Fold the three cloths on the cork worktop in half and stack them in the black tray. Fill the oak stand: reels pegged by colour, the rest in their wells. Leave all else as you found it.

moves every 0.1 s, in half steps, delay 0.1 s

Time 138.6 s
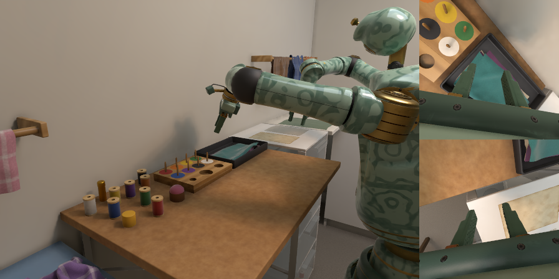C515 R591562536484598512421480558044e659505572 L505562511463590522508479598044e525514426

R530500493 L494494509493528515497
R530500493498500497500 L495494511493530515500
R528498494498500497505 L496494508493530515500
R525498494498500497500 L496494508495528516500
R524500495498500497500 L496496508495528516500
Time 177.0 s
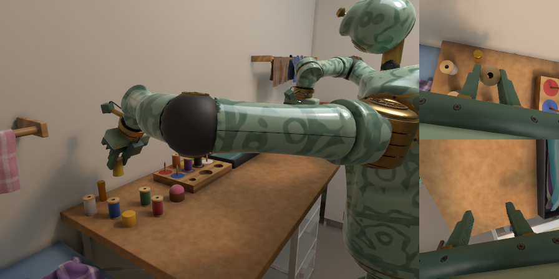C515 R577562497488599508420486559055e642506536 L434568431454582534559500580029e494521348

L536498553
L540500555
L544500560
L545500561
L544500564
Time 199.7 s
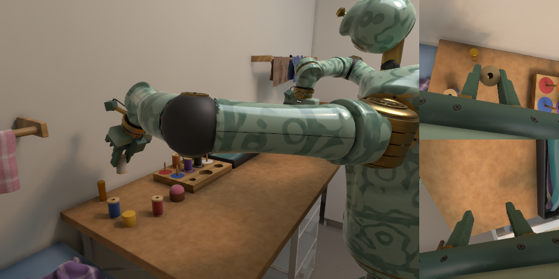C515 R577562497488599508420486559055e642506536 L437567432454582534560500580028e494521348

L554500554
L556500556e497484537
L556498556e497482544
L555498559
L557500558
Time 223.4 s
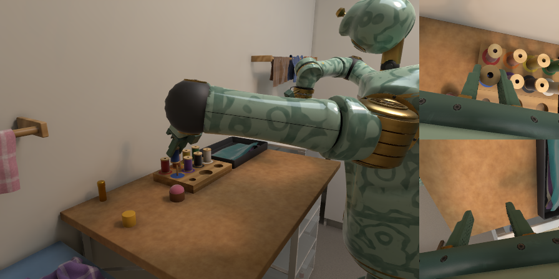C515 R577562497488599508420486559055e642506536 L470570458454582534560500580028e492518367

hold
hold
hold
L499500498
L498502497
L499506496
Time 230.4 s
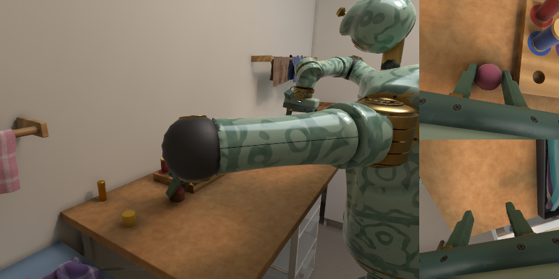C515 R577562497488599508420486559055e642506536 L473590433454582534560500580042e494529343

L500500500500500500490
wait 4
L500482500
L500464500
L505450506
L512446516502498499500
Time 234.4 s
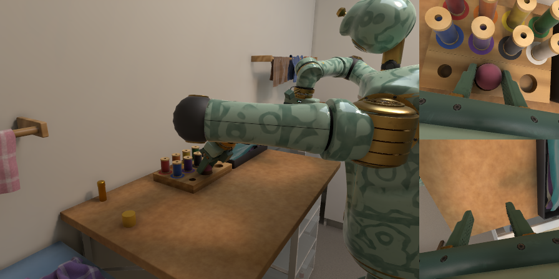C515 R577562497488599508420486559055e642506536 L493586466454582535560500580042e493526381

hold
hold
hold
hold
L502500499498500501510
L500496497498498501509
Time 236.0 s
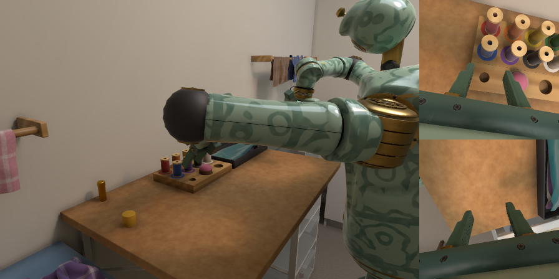C515 R577562497488599508420486559055e642506536 L482575450454582534559500581048e492521364

L460500438
L460502438
L459502436e515502432
L460502438
L461500439501500502500
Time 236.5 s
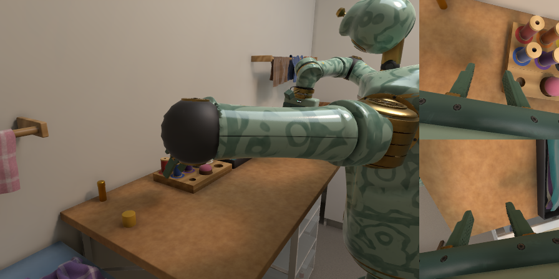C515 R577562497488599508420486559055e642506536 L470576433454582534559500581048e494523344

L461502439501500502497
L459502441
L460502442
L462504441
L463506443
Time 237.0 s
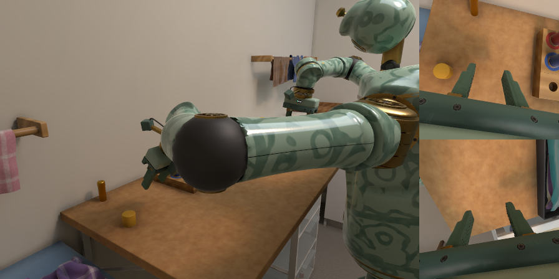C515 R577562497488599508420486559055e642506536 L459577417454582534559500580045e500526329

L463506445
L465508449
L470516455
L475526462
L482526471
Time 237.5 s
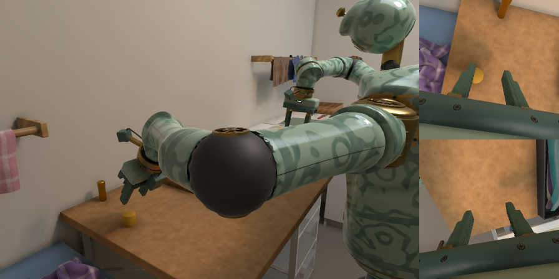C515 R577562497488599508420486559055e642506536 L450581403454582534559500580045e506528319

L490518483
L496510491
hold
hold
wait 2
L500506500
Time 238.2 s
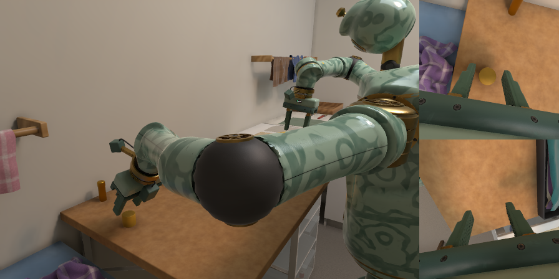C515 R577562497488599508420486559055e642506536 L448584400454582534559500580045e507530317

L500512500
L500516500
L502516499
L500516500
L501514502
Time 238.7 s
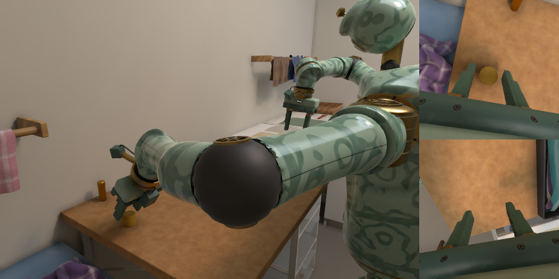C515 R577562497488599508420486559055e642506536 L448588400454582534559500580045e507530318

L500508500
L500502500
hold
L502498499500500500460
L502498499500500500460
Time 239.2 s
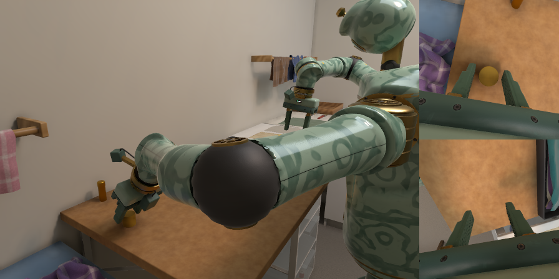C515 R577562497488599508420486559055e642506536 L448590400454582534559500580045e506531318

L500498500500500500464
hold
hold
hold
L502480499
L503462500e500484500
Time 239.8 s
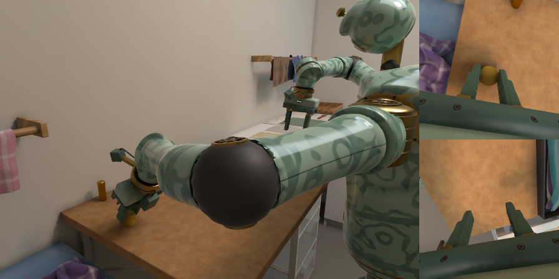C515 R577562497488599508420486559055e642506536 L447590400454582534559500580029e506531318

L510454510
L519454526
L532458544
L544462557
L548470562
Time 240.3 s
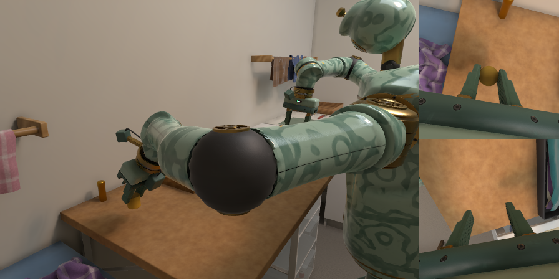C515 R577562497488599508420486559055e642506536 L452579405454582534559500580029e505527320

L549480564
L545488561
L541490559
L541492559e477484554
L542492561500502497500e479480560
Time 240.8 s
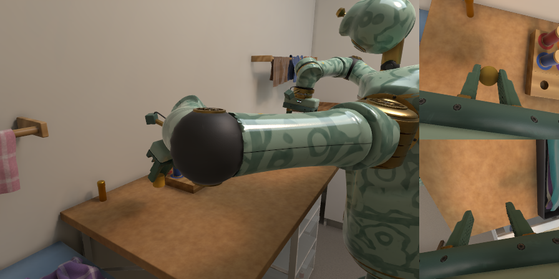C515 R577562497488599508420486559055e642506536 L464573422453582534559500581029e499524332

L540492562
L541494564500500500500
L540496562
L540496562
L542498561
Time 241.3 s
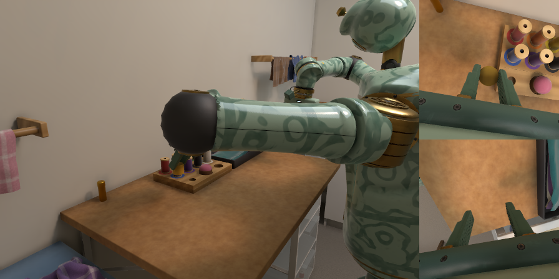C515 R577562497489599508420486559055e642506536 L475572440454582534559500581029e494520349

L543498563
L546498563
L546498563
L546498563e506488577
L546498563
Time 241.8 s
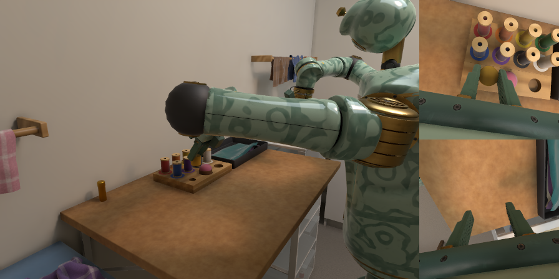C515 R577562497488599508420486559055e642506536 L487572457454582534559500581029e492519369

L545498561
L542498558
L539500553
L534504547
L527520537
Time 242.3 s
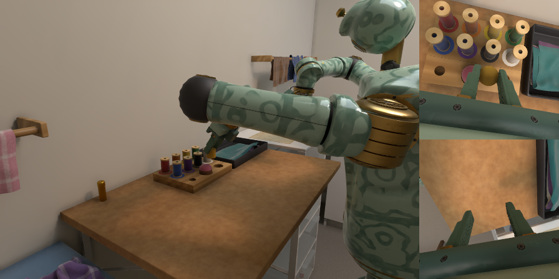C515 R577562497488599508420486559055e642506536 L499572474454582534559500581029e496517389

L523536528
L516538518
L511530512
L505516504
L503504500
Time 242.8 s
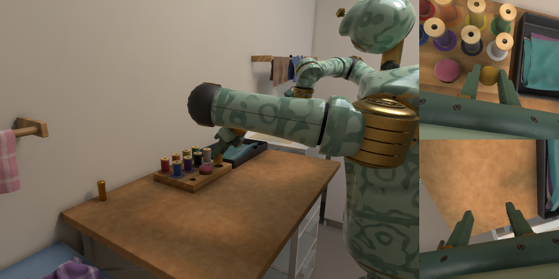C515 R577562497488599508420486559055e642506536 L504580481454582534559500581029e499522398

hold
hold
L500500500
L499502498
L500506497
L502508499
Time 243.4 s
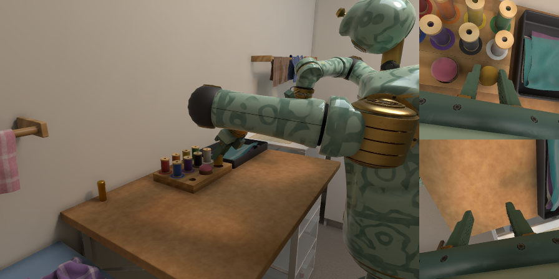C515 R577562497488599508420486559055e642506536 L504581481454582534559500581029e499523398

L502508499
L500508500
L500510500
L502510499
L502510499
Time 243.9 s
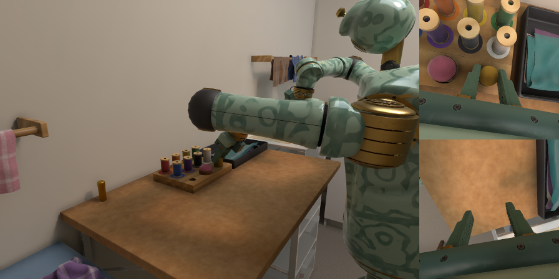C515 R577562497488599508420486559055e642506536 L504584481454582534559500580029e499525398

L502510499
L502510499
L500508500e501494502
L500506500e502490503
hold
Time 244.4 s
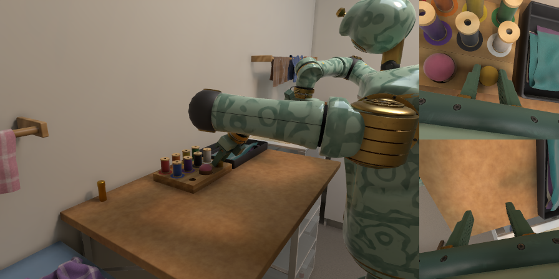C515 R577562497488599508420486559055e642506536 L504586481454582534559500580029e500525399

L500500500500500500500
hold
hold
hold
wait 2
L500500497499500498510
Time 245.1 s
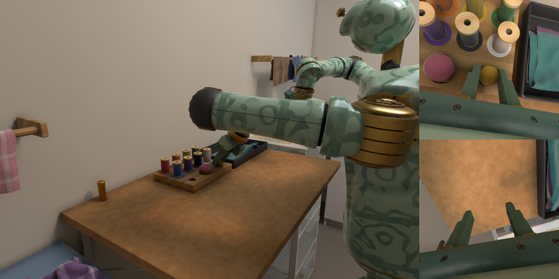C515 R577562497488599508420486559055e642506536 L504586482454582534559500580029e500524399

L500496497
L500478500
L500458500
L502444499
L498438497
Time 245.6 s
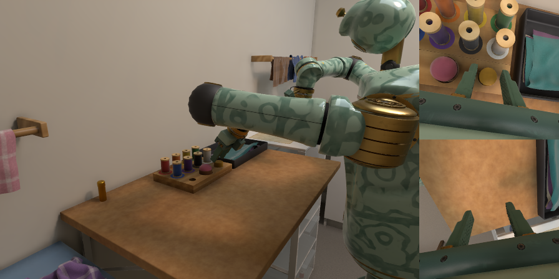C515 R577562497488599508420486559055e642506536 L504580481454582534559500580039e500522398

L483442490
L466452480
L453472473
L446490467
L443496465
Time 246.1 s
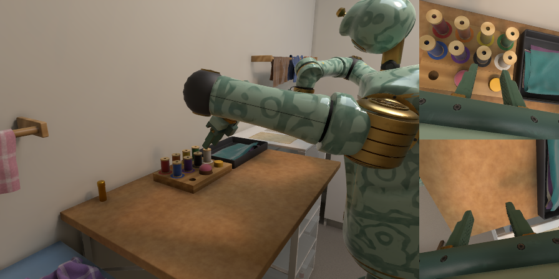C515 R577562497488599508420486559055e642506536 L496569477455582534560500580039e498515391

L441500464
L440500462
L440500462500500500497
L439500463
L436500463
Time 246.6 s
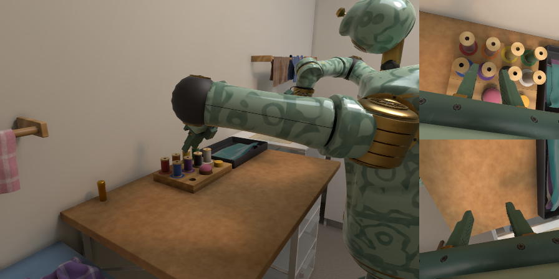C515 R577562497488599508420486559055e642506536 L479569467455582534560500580036e494517378

L435500461
L436500460
L436500460
L435500461
L435502461
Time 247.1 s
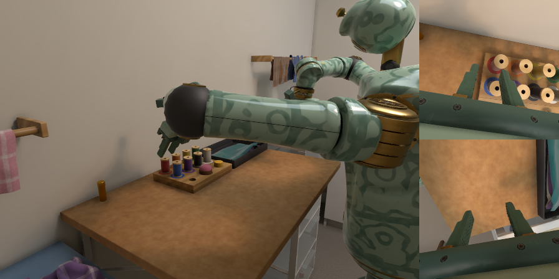C515 R577562497488599508420486559055e642506536 L461569456455583534560499580036e492520366

L436502460
L436502460
L437502461
L439502463
L440502465
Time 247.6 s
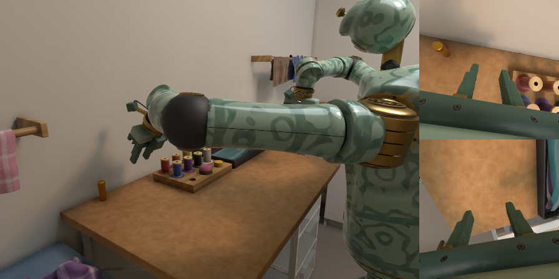C515 R577562497488599508420486559055e642506536 L443570445455583534560499580036e492523359

L441502464500500503500
L444504464500500503497
L446504467
L448506469
L454518471
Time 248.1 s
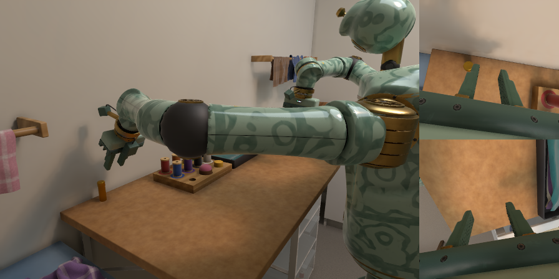C515 R577562497488599508420486559055e642506536 L428572436455583534560500580033e492525357

L464528477
L474526484
L483520490
L493510493
L498502497
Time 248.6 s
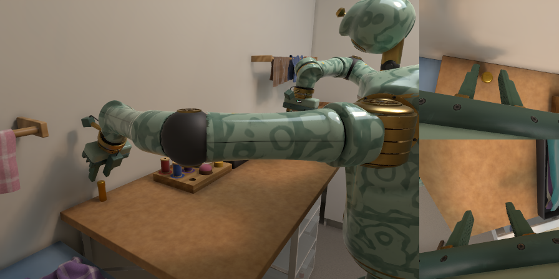C515 R577562497488599508420486559055e642506536 L420578431455583534560500580033e492529358

hold
hold
L503506500
L503514500
L502520499501498502500
L500524500e500506500
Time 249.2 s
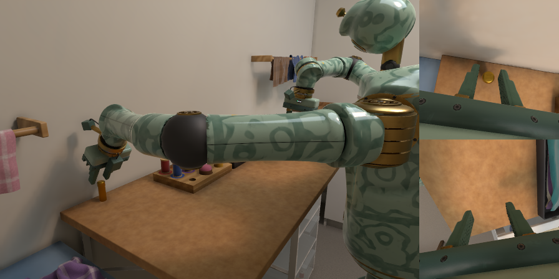C515 R577562497488599508420486559055e642506536 L420580431455582534560500580033e492530358

L502526499
L503522500
L502516499
L500510500
hold
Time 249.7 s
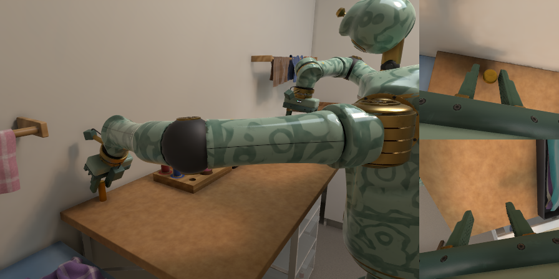C515 R577562497488599508420486559055e642506536 L420587431454582534559500580033e492532358

hold
L502498499500500500467
hold
hold
hold
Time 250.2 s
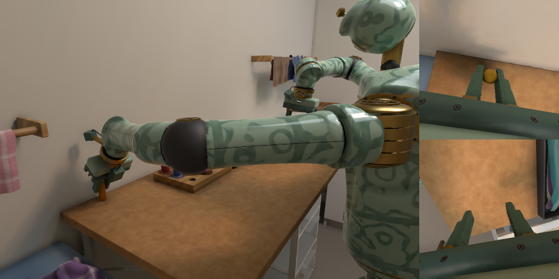C515 R577562497488599508420486559055e642506536 L420587431454582534559500580019e492533358

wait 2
L504482499
L507466500503500500500
L519460499
L533460501
L547462503
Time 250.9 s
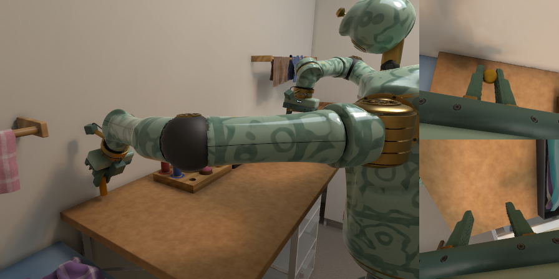C515 R577562497488599508420486559055e642506536 L422581431454581535559499581019e492530355

L562468507499500498500
L569474507
L572482507
L571490510
L569496509
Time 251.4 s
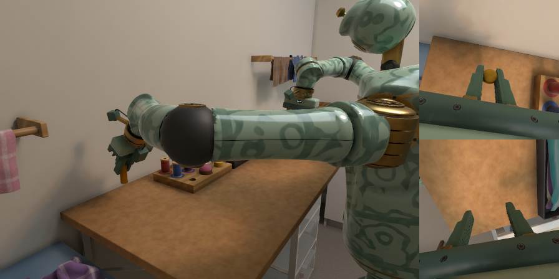C515 R577562497488599508420486559055e642506536 L438573433453581535559500581019e493526348

L569500507
L569500507
L569500509e502488496
L570500511
L567500513
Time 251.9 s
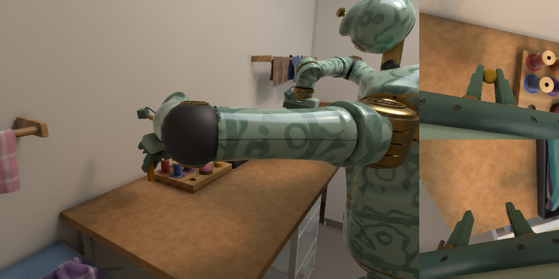C515 R577562497488599508420486559055e642506536 L456573435453581534559500581019e494524345

L563500519
L556500526
L554500533
L551502540
L549506544
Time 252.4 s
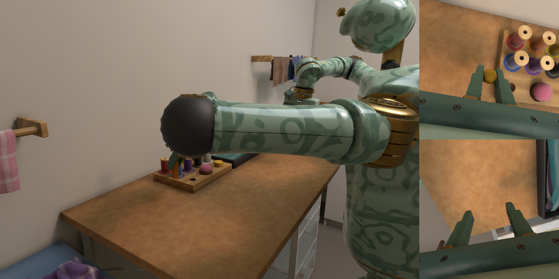C515 R577562497488599508420486559055e642506536 L473573441453581534559500581019e493522350

L541510539500502497500
L532514534
L520516525500500500500
L513514515
L507508507e500498510
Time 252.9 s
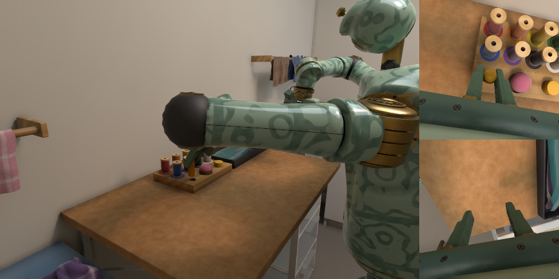C515 R577562497488599508420486559055e642506536 L482576451454582534559499581019e492523362

Le500496503
hold
hold
L499498498
L498502497
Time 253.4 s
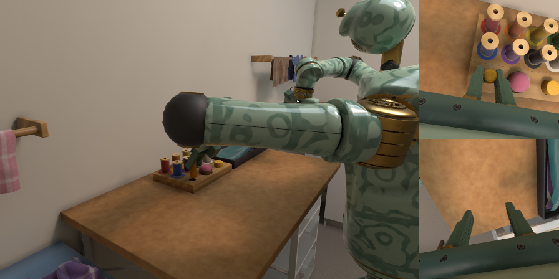C515 R577562497488599508420486559055e642507536 L483578452454582534559500581019e492523363

L498506497
L498508497
L499508498
L502508499
L502510499
